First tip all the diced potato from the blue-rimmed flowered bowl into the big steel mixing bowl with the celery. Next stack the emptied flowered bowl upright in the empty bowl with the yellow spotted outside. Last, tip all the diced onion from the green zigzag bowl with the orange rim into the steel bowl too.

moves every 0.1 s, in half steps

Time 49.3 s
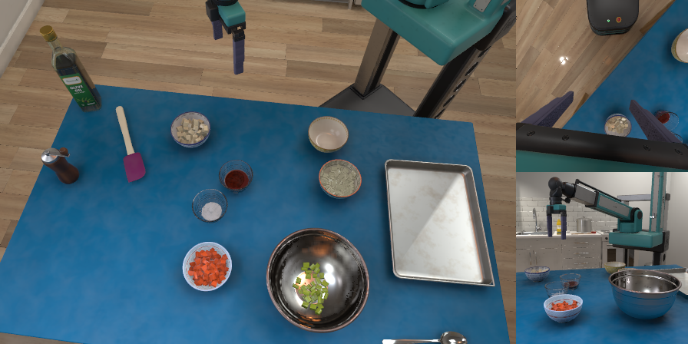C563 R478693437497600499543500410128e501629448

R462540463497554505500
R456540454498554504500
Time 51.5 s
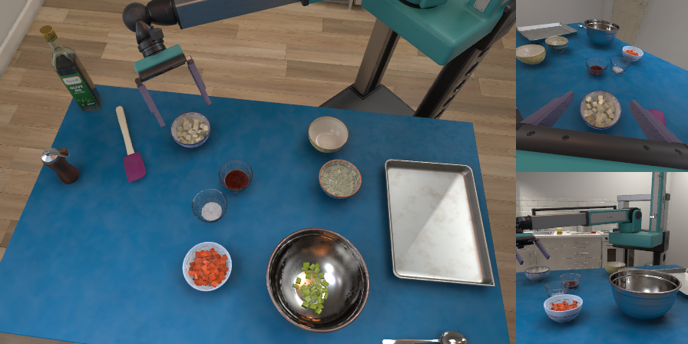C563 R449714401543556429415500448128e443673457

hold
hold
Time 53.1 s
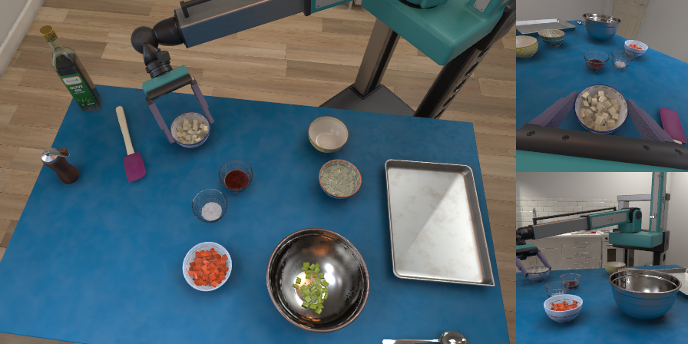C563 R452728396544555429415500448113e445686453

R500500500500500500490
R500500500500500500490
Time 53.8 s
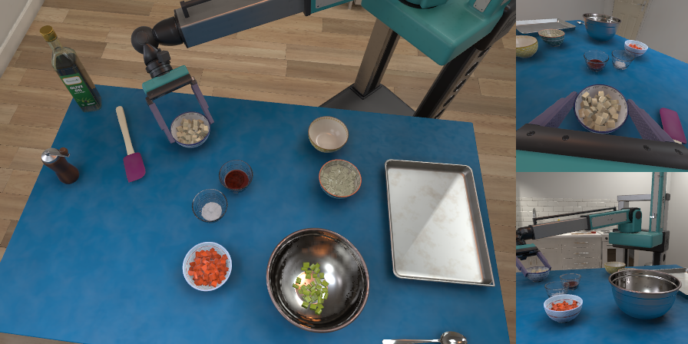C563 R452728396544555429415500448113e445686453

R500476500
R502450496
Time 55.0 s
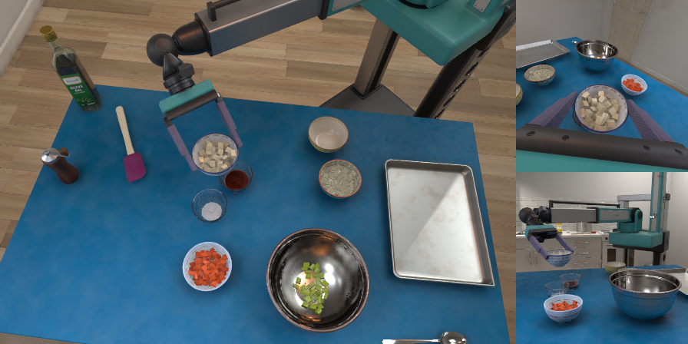C563 R475701358544555429415500448113e465663422

R554478409
R554478409497502501500
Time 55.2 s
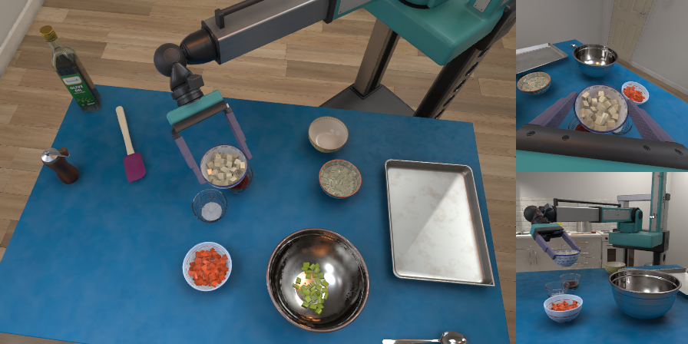C563 R481699348544555429415500448113e470661413

R555480407498500504500
R557480408499500506500
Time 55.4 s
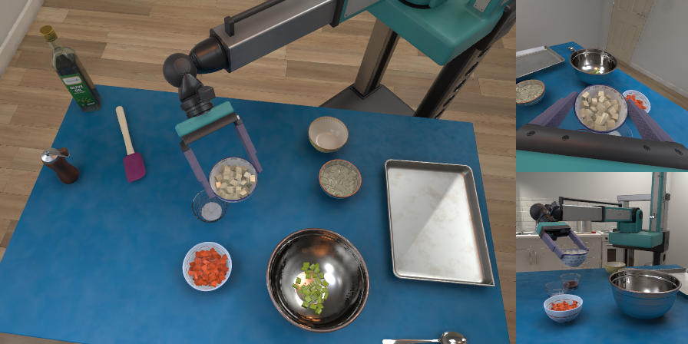C563 R487697338543555429415499448113e476659405

R554482409499500511500
R554484409500502513500
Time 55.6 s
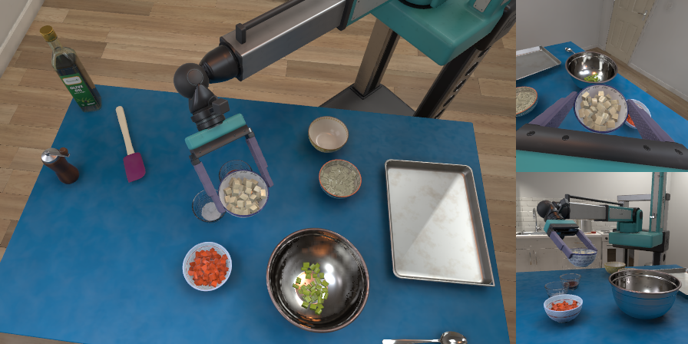C563 R493695329540557429415495448113e482657397

R554486409500500513500
R555488407499500515500
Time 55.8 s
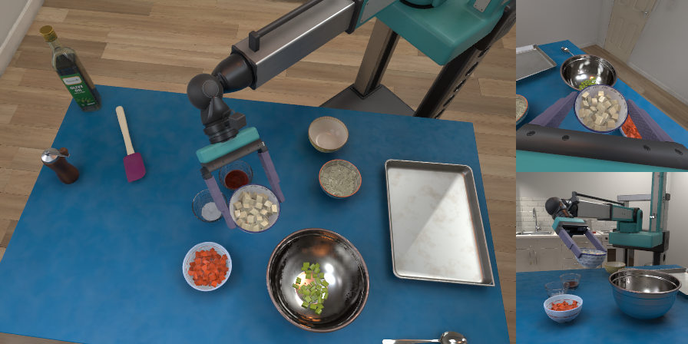C563 R499694319537559429415491448113e490654388

R553490408498500517500
R554492409500502518500
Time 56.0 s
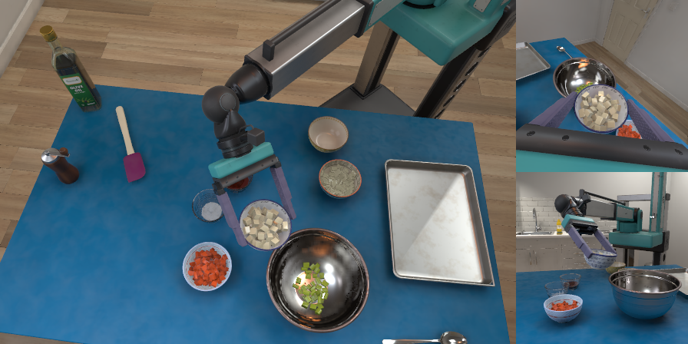C563 R505693309533562428416485448113e497652380

R554494410500502518500
R550498413501500521500
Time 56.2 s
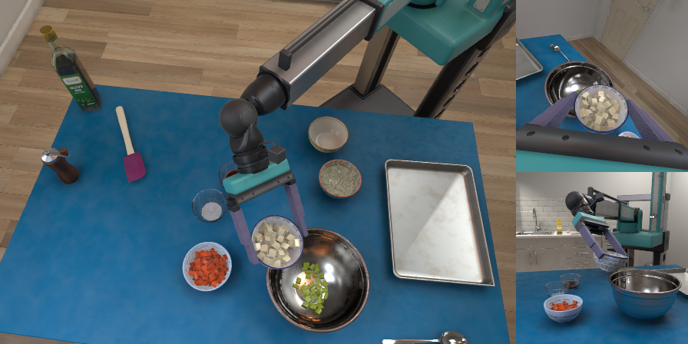C563 R510693300528564429417479449113e505651371

R542502425500500522500
R533502443500500522500
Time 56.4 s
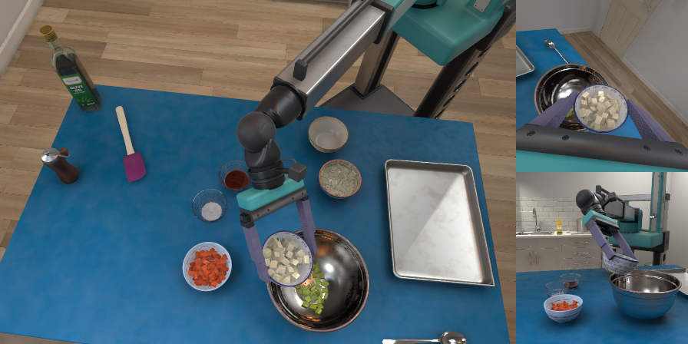C563 R515694292523566429419473448113e512649363

R521502466500500518500
R510502485500500513500
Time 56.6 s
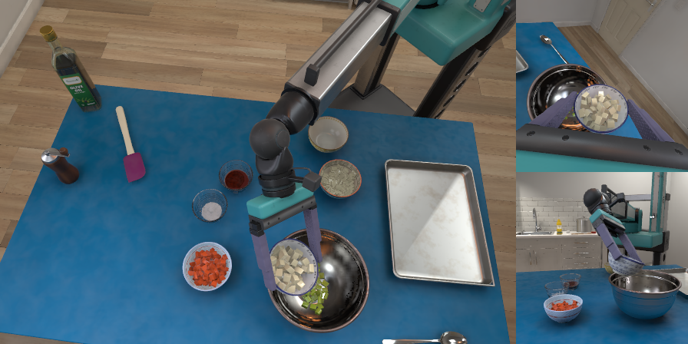C563 R517694289519568429421468448113e517649360

R503500495498500508500
hold
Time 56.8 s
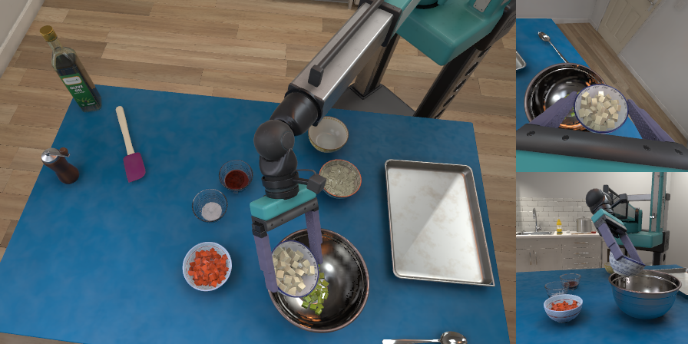C563 R517695289517568428421465449113e519649359

R499498502500500500500
hold
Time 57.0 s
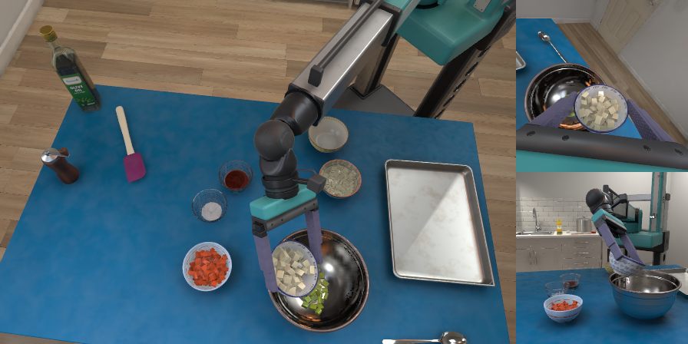C563 R517695289517568429421466449113e519649359

hold
hold
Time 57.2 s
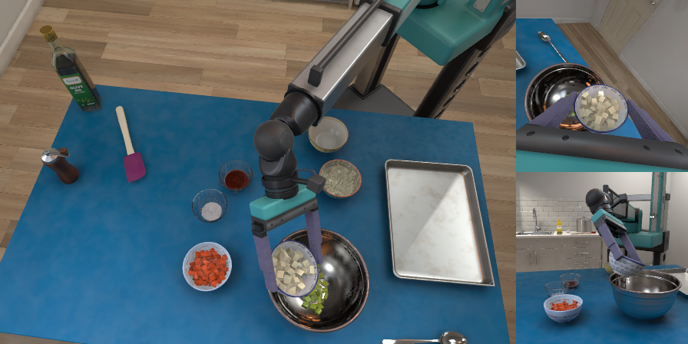C563 R517695289517568429421466448113e519649359

hold
R500498500500500513500
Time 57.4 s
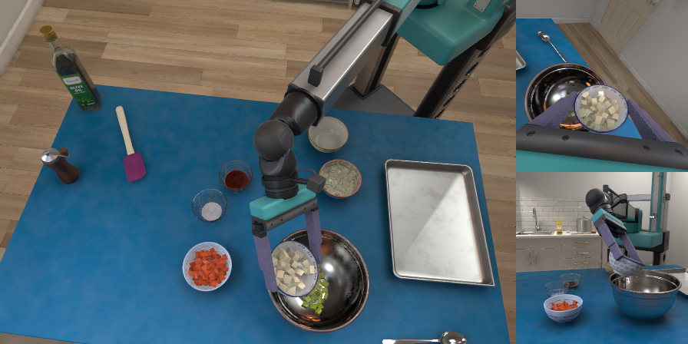C563 R516695289517568429422465449113e519649359

R497500501501500525500
R498502499501500534500
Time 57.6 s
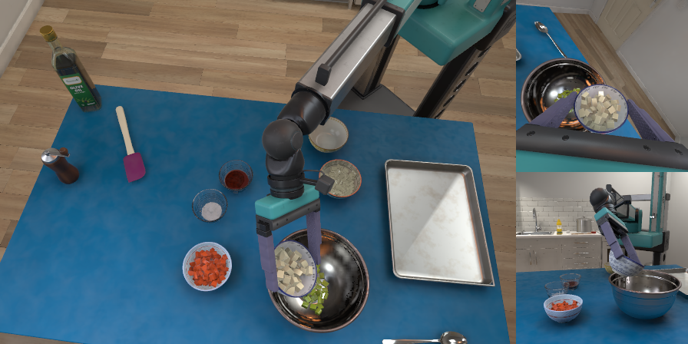C563 R516695289509570429426457448113e523648359

R498502499502500537500
R498504499501500538500
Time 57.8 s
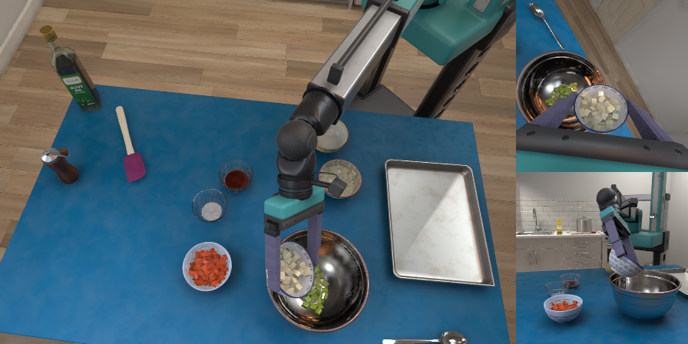C563 R516695289499571429433447448113e528648359

R498502499501500538500
R500504500501500538500
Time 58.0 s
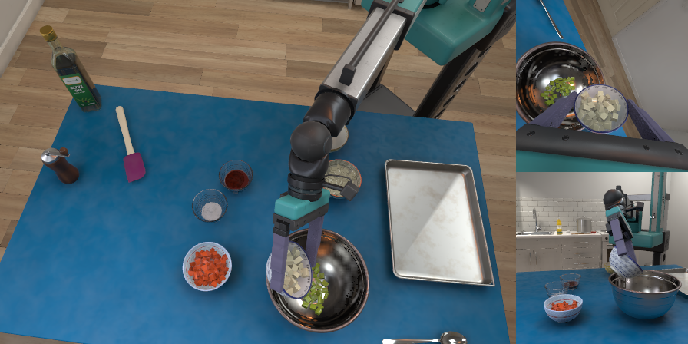C563 R516696288489570429441438448113e534649359

R504502500501500538500
R507502499503500539500
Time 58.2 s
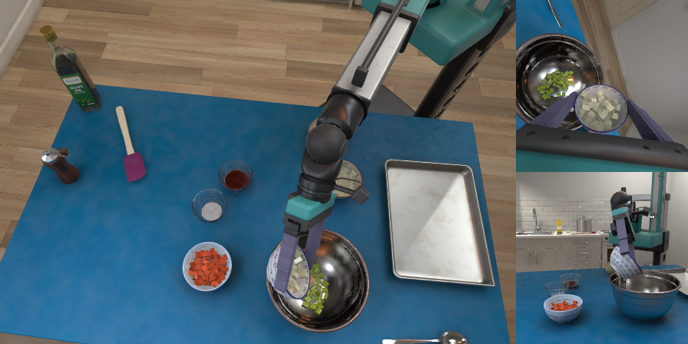C563 R516697288480568429450431448113e541650360

R509502500503500539500
R509502500501500538500
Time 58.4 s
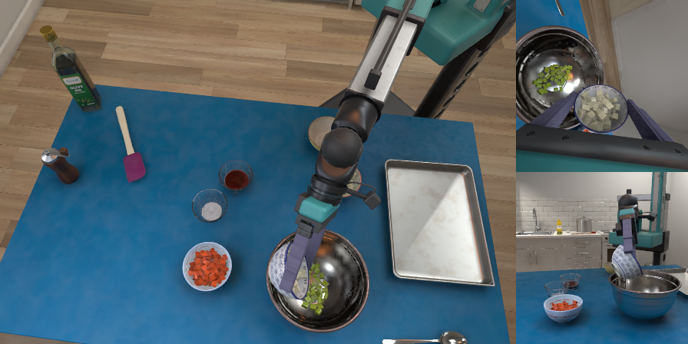C563 R517697288470565430460425447113e547652360

R509502500501500538500
R506500501501500538500
